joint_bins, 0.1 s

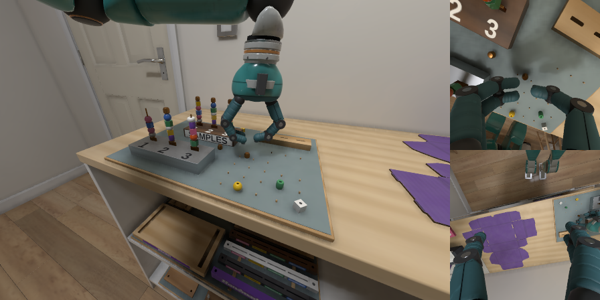R joints 134 73 -67 108 127 -110 -16, 371 -172 387, 0 0 -100, 0 100 0, 126, tips 0 -75 146, 12 74 147, -12 74 147. L joints 88 61 -68 111 -95 90 12, 451 171 51, -4 4 -100, 55 -84 -5, 16, tips 0 17 129, 12 -16 131, -12 -15 131. Torso joints 430. Base. Head 34 29. Camera 178 51 192, 73 49 -48, 56 -83 0

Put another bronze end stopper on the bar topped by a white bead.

128 128 128 128 128 128 128 255 128 128 128 128 128 128 128 128 128 128 128 128 128 128 128 128 31 128 128 128 128 128 128 128 128 128 128 128 128 128 128 128
